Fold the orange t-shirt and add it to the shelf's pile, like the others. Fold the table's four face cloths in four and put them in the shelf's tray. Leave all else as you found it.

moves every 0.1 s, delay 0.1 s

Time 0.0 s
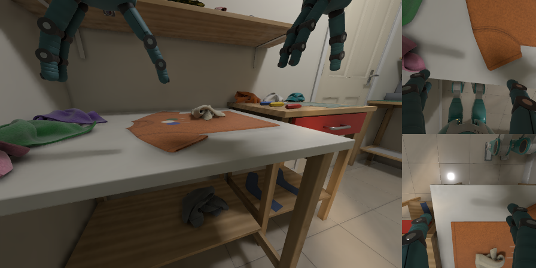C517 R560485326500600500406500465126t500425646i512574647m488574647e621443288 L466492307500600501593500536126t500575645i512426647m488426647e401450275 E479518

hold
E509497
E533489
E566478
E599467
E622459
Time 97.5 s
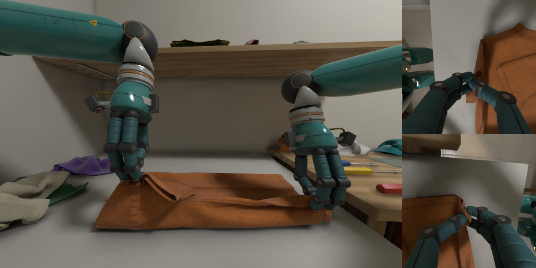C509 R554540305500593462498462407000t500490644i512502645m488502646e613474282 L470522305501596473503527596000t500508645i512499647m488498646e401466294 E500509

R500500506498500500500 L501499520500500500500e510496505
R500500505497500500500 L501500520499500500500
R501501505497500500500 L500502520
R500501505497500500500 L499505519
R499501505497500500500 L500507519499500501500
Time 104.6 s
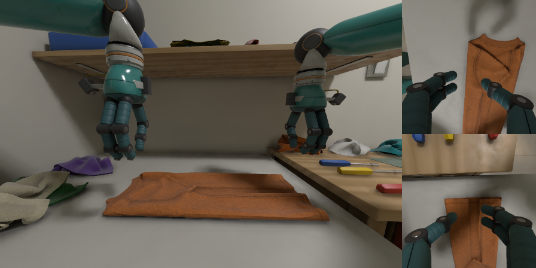C509 R564520333499600500497500400040t500471645i512528646m488528646e616463278 L466515314500600500503500600040t500529645i512472647m488472646e395459289 E500509

R500501502500506500500 L504500499500503500500
R500501503500510500500 L505500498500504500500
R500501503500513500500e498498502 L506500497500505500500
R500501504500515500500 L508500497501506500500
R500501504500516500500 L508501497501506500500
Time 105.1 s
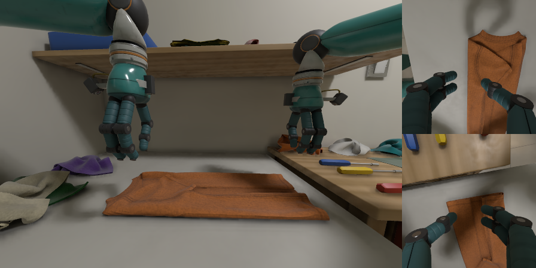C508 R564519335500600500478500403040t500471645i512528646m488528646e616461280 L469514312500600500510500600040t500529645i512472647m488472646e398458290 E500509

R500500504500517500500 L509500497501506500500
R500501503500517500500 L509501497501507501500
R500501503500516500500 L508501498501507501500
R500501504500516500500 L508501497500506500500
R500501504500516500500 L509501497500506500500
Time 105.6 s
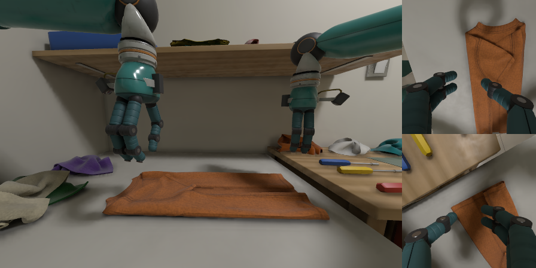C508 R564519337500600500448500414040t500471645i512528646m488528646e615461281 L474514311499600502522499598040t500529645i512472647m488472646e402458292 E500509

R500501504500516500500 L509501498501506500500
R501501503500516500500e498496501 L509501498501506500500
R500501503500517500500 L509501497501507500500
R500501503500517500500 L509502498500507500500
R500503503500516500500 L509503498500506500500
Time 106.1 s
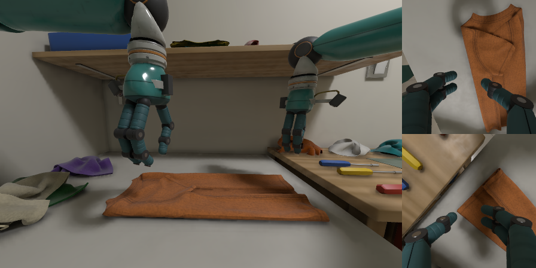C509 R564522339500600500424500436040t500471645i512528646m488528646e612463281 L479517310499600503535497594040t500529645i512472647m488472646e405460295 E500509

R500501504500516500500 L509501499501506500500
R500501503500516500500 L509501498501507500500
R500501503500516500500 L509501499501507500500
R500501503500516500500 L510501499501506500500
R500501503500516500500 L510501499500506500500
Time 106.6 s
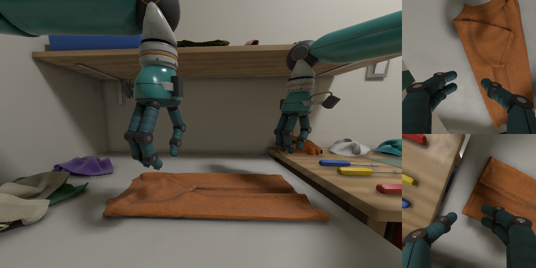C509 R564523340500600499408500462040t500471645i512528646m488528646e611463282 L484517309500600505546496589040t500529645i512472647m488472646e410461297 E500509

R500502503501516500500 L510502500500506500500
R500502502501517500500 L510502500501507501500
R500501502500517500500 L510501500501507501500
R500501503500516500500 L510501500501507500500
R500501503500516500500e498496501 L510502500501507500500
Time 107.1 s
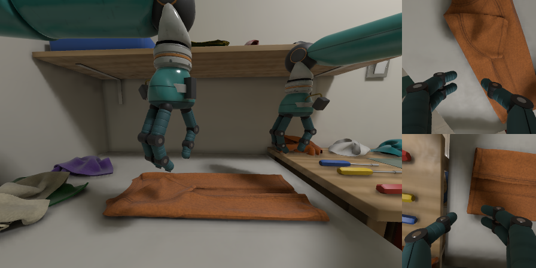C509 R564523342500600500400500493040t500471645i512528646m488528646e611464283 L489518309499600506557496582040t500529645i512472647m488472646e415461300 E500509

R499501503500516500500 L510502500501507500500
R499501503500516500500 L510502500501507501500
R499503502500516500500 L510502500501507501500
R499502503500517501500 L511502500501507500500
R499501503500517501500 L511502499501507500500
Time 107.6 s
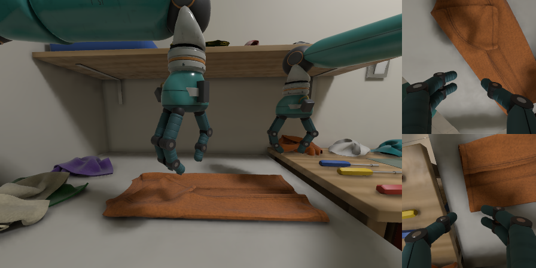C509 R563524343500600499403500524040t500471645i512528646m488528646e609464284 L495520309499600508568495573040t500529645i512472647m488472646e421462301 E500509

R499501502500516500500 L511502499501507501500
R499502502500516500500 L511502500501507501500
R499502502501516500500 L511502500501506500500
R499501502501516500500 L511502500501506500500
R498501502500516500500 L511503500501507500500
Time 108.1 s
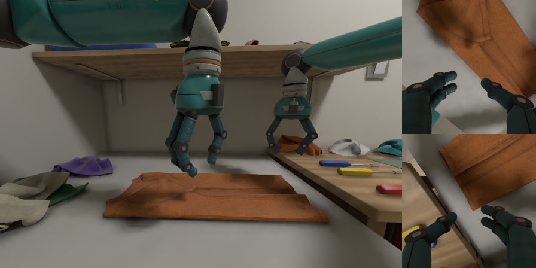C509 R562525345500600500415500553040t500471645i512528646m488528646e609465285 L501521309499600509577495564040t500529645i512472647m488472646e427463302 E500509

R498502502500516500500 L511503500501507501500
R499502502500515500500 L510502500501507501500
R499501501500510500500 L507501500
hold
R500500500
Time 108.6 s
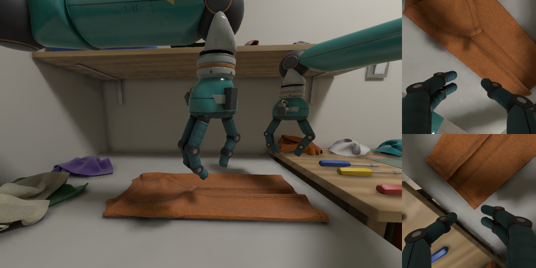C509 R562526345500600500428500570040t500471645i512528646m488528646e608465286 L505522309499599511582495557040t500529645i512472647m488472646e431463303 E500509

hold
R500500500500501500500 L500500500500501500500
R499501501500507500500 L505501500500503500500
R499502502500513500500e499496500 L509502500501506500500
R499502501500516500500 L511503500501507501500
R499501501500516500500 L512503500501507501500
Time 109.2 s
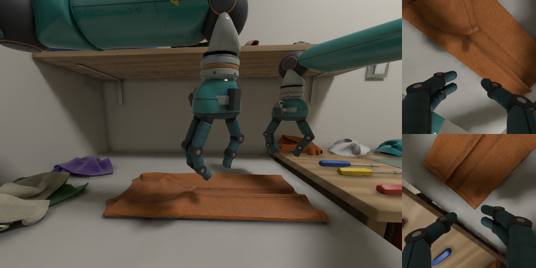C509 R562527346500600500438500579040t500471645i512528646m488528646e607464286 L508522309499599512586494551040t500529645i512472647m488472646e434464304 E500509

R499502501500516501500 L512502500501507500500
R499502501500516501500 L511502500501506500500
R499502501500516500500 L511503500501506501500
R499502501500516500500 L512503500500506501500
R500502501500517500500 L512503500500506501500
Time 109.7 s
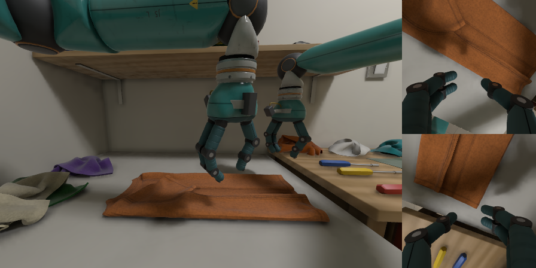C509 R561527346500600500465500594040t500471645i512528646m488528646e607465287 L514524309499599513591495540040t500529645i512472647m488472646e441465304 E500509

R499502501500517500500 L512502500501506501500
R499502501500516500500 L512502500501506501500
R499502501500516500500 L512502500501506500500
R499503500500516500500 L512503501501506500500
R499503500501516500500 L512503500501506501500
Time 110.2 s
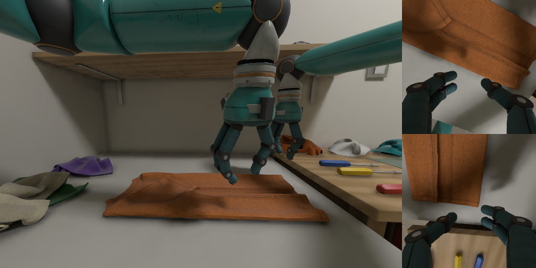C509 R560528347500600499496501600040t500471645i512528646m488528646e606466287 L521525309499599514595496530040t500529645i512472647m488472646e447465304 E500509

R499502501501516500500 L512503500501506501500
R499502501500517500500e499496500 L512503500500506501500
R499503501500517500500 L512503501500506501500
R499502500500516500500 L512503501501506500500
R499503500500516500500 L512503501501506500500
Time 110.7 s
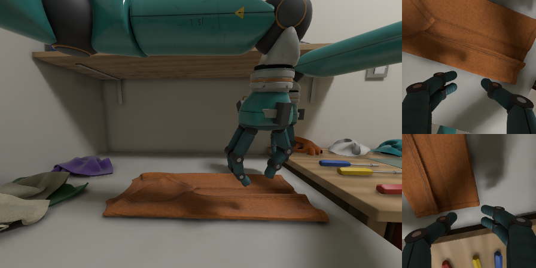C509 R560530347500600500528500596040t500471645i512528646m488528646e606466287 L528527309499599515598498518040t500529645i512472647m488472646e454466303 E500509

R499503500500516501500 L512504500501506501500
R499503501500516501500 L512504501501506501500
R499503501500516500500 L513504501501506501500
R498504500500516500500 L512504501501506501500
R498504500500516500500 L512504500501506501500
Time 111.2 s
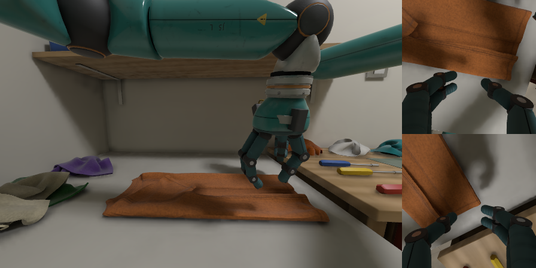C509 R559532347500600500556500583040t500471645i512528646m488528646e605467288 L535529310499599517600500507040t500529645i512472647m488472646e461467301 E500509

R499504500500516500500 L512505501500505500500
R499504500500517500500 L512505501500505500500
R498505500501517500500 L511506501
R497505500501516500500 L511507502500502500500
R498506500500516500500 L511509502
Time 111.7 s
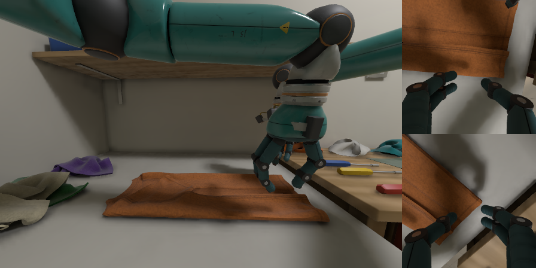C509 R558534347500600501579500561040t500471645i512528646m488528646e605468288 L541532310500598517600501499040t500529645i512472647m488472646e467469299 E500509

R497508500500516500500e498501502 L511509502501501500500
R497509499500516500500e498500502 L512509502501501500500
R497508499500516500500 L512510503500501500500
R496507500500516500500 L512510503500501500500
R496509500500516500500 L511512503500501500500
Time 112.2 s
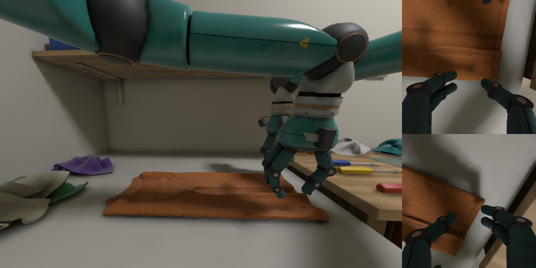C508 R557536347500600500594500535040t500471645i512528646m488528646e604468290 L548535312499598517600501497040t500529645i512472647m488472646e475470296 E500509

R497509500500515500500 L510511503500501500500
R497509499500514501500 L509510503500501500500
R497507499500511501500 L507508503
R498504500500508500500 L505506502501501500500
R499502500 L503503501
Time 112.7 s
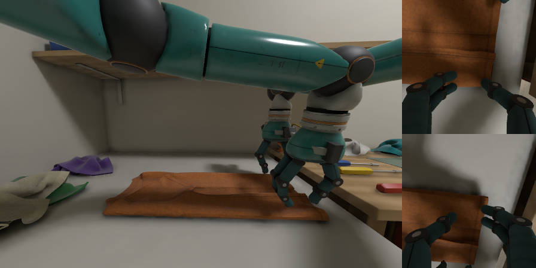C508 R555541347499600500600501510040t500471645i512528646m488528646e603470290 L553540313499598517600501496040t500529645i512472647m488472646e480473294 E500509

R500501500500501500500
R500500500
hold
R500500500 L500501500
R500503500 L500503500499500500500
R500506500 L500505500
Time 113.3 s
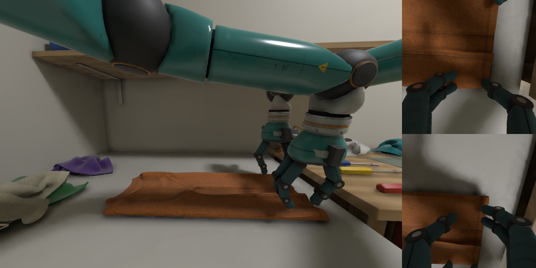C508 R555541347500600500600500508040t500471645i512528646m488528646e603470290 L553541313500598518600501495040t500529645i512472647m488472646e480474293 E500509

R499508499501501499500 L500506501
R499508499 L500506501
R499508499500500500500 L500506501500500499500
R500507500 L500506501
R500504500 L500504501
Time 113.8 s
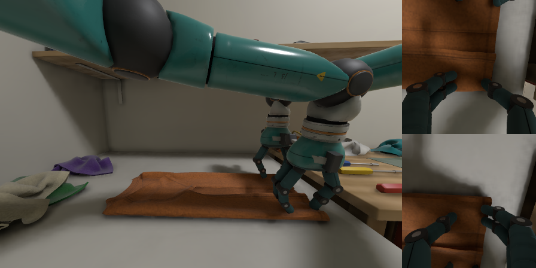C508 R555545347500600500600500507040t500471645i512528646m488528646e603472290 L553544314500599517600500495040t500529645i512472647m488472646e480476293 E500509

hold
hold
hold
R500501500 L500501500
R500502500 L500502500
R500503500 L500503500
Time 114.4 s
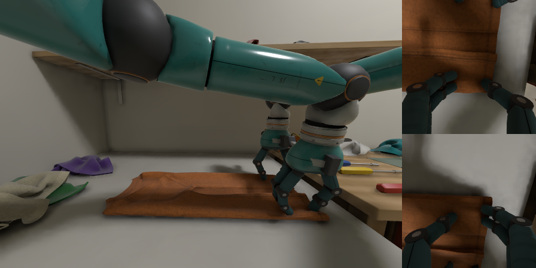C508 R555546347500600500600500507040t500471645i512528646m488528646e603473290 L554545314500599517600500495040t500529645i512472647m488472646e480476293 E500509

R501503500 L500503500
R500503500 L500503501
R500503500
hold
hold
Rt500504500i500497500m500496500 Lt500496500i500504500m500503501
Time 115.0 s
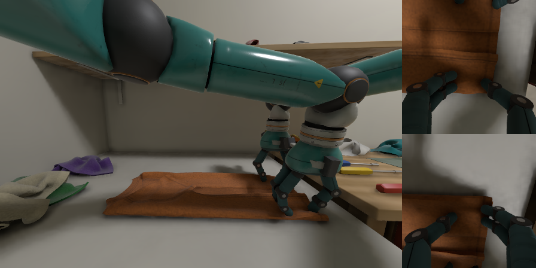C509 R554549347500600501600500506040t500471645i512528646m488528646e602475290 L553547314500599517600501494040t500529645i512472647m488472646e480478294 E500509

R500503500t500505500i500496500 Li500505500m500504500
Rt500505500 Lt500495500i500505500
Rt500505500i500496500m500496500 Lt500496500i500505500m500504500
Rt500505500i500496501m500496501 L500503500t500496500i500505500m500504500
Rt500505500 Lt500496500i500505500
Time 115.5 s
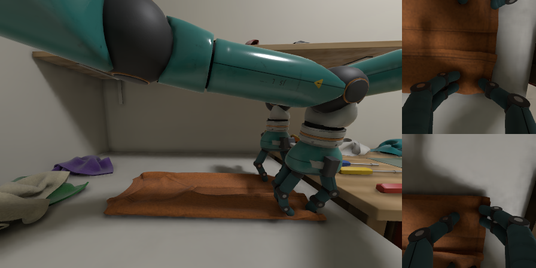C509 R554549347500600501600500506030t500477646i512523646m488524646e602475290 L553547314500599517600501494029t500523645i512478647m488476646e480478294 E500509

Rt500505500i500496500m500496500 Lt500496500i500505500m500504501
Rt500505500i500495500m500495500 Lt500496500i500505500
Rt500505500i500494500m500495500 Lt500496500i500505500m500503501
Rt500505500m500496500 Lt500496500i500505500m500504500
Rt500506500i500495500m500496500 Lt500496500i500505500m500504500
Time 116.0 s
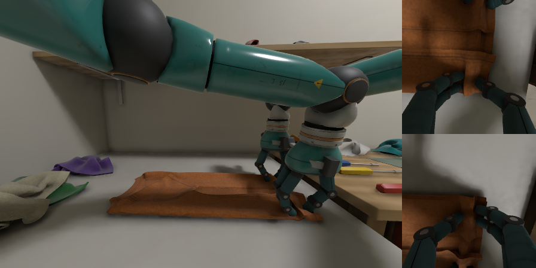C509 R554549347500600501600500506018t500483646i512517647m488518646e602475290 L553547314500599517600501494018t500518645i512485647m488481646e480478294 E500509

Rt500506500i500495500m500496500 Lt500496500i500505500m500504500
Rt500506500i500495500m500496501 L501502500t500496500i500506500m500504501
Rt500506500i500495500m500496501 Lt500495500i500506500
Rt500507499i500494500m500495500 L501503500t500495500i500506500m500503501
Rt500507499i500494500m500494500 Lt500495500i500507499m500504500
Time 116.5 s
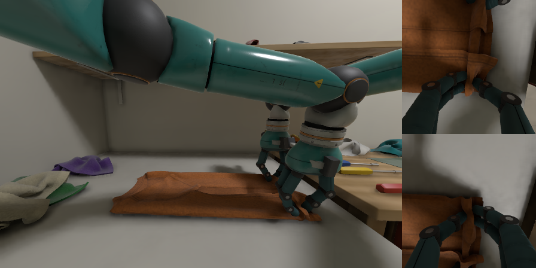C509 R554549347500600501600500506007t500489647i512513647m488514647e602475290 L553547314500599517600501494008t500513646i512490648m488486646e480478294 E500509

Rt500503499i500493500m500494500 L500503500t500494500i500508499m500505500
Ri500497499m500494500 Lt500494499i500508498
R500503500t500511495i500492496m500493497 Lt500498499i500508499m500505500
Rt500524487i500482491m500484492 Li500504498m500505500
Rt500534478i500474486m500476486 L500503500t500497499i500504498m500501500
Rt500536476i500472485m500474486 Lt500483493i500513493m500509496
L501502500t500472485i500523488m500518491
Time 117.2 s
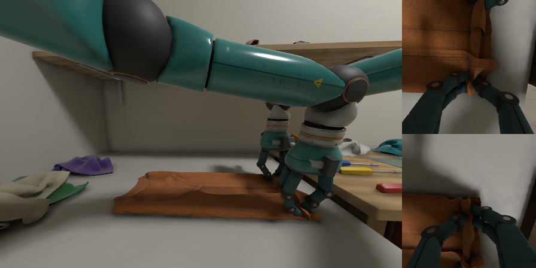C509 R554549347500600501600500506002t500491646i512509647m488511646e602474290 L553547314500599517600501494002t500511646i512493648m488490646e479478294 E500509

Lt500464476i500530482m500525486
R500503500 Lt500466477
L500503500
hold
hold
hold
L501503500
hold
R500504500
L500503500
R500503500
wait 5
R499500500501500500500 L499500500
R497496500 L496496500
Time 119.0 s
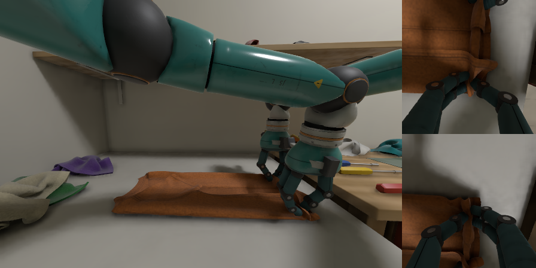C509 R554548347501600501600499506002t500491646i512509647m488511646e602474290 L553547314500599517600500494001t500510646i512493648m488491645e479478294 E500509

R494489500503499500500 L494490500501500500500
R491484501504499500500 L492484500503500501500
R490481501504499501500 L491482499503501501500
R491482500504499501500 L491483499502501500500
R494487500503500500500 L493487500501500500500
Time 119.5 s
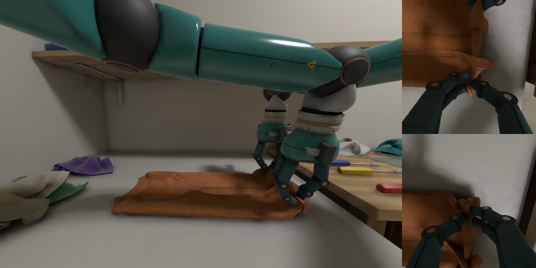C508 R550539347500600508600500508002t500491646i512509646m488511646e604469290 L549538314500598521600501494001t500510646i512493648m488491645e475471296 E500509

R495491500502500500500 L496491500
L498496500
hold
R500500500
hold
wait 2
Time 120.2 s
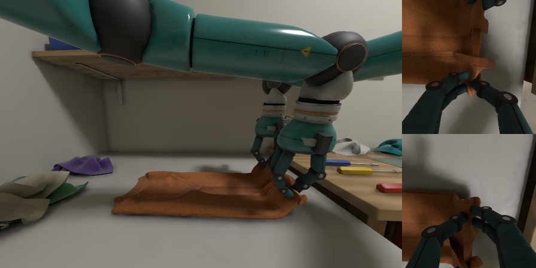C508 R549536347500600510600499508002t500491646i512509646m488511646e604468290 L548536314500598521600501495001t500510646i512493648m488491645e474469297 E500509

L500500500501500500500
hold
hold
R497497500501500500500 L497497500
R494493501502499500500 L494493500501500500500
R490489501504499499500 L491489500502500500500
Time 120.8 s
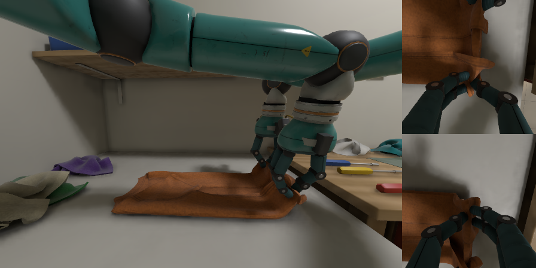C508 R548535347500599511600499509002t500491646i512509646m488511646e604468290 L547535314500597523600502495001t500510646i512493648m488491645e472468297 E500509

R488487500504499499500 L488487500503500500500
R486485501504499500500 L485485500504500500500
R484485501505499500500e494490503 L484485500504500500500
R483486501505499500500 L484486500503500500500
R483486500505499500500 L483487500503500500500
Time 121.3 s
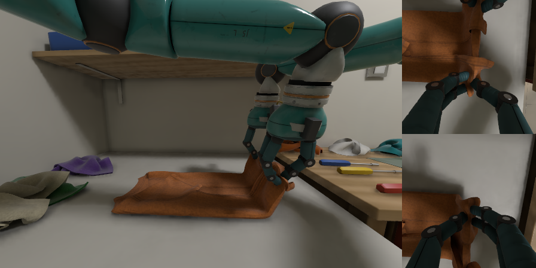C509 R541529348500598519600498510002t500491646i512509646m488511646e600465291 L539528314500596529600502494001t500510646i512493648m488491645e464464301 E500509

R483488500504499500500 L483488499504500500500
R482488501505499500500 L483488500504500500500
R482489501504499499500 L482489500503500501500
R482490501503499499500 L481490500502500501500
R481490501503499500500 L481490500502500500500
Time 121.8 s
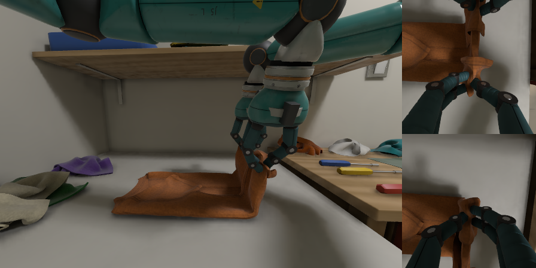C509 R531523348501596527599496511002t500491646i512509646m488511646e595463294 L529522314500594535600502494001t500510646i512493648m488491645e454459302 E500509

R480491501503499500500 L480491501502500500500
R480491501503499500500 L480491501502500500500
R480491501503499499500 L479491500502500500500
R479492501503498499500e483492506 L479492500
R478492501503498500500 L479493501502500500500
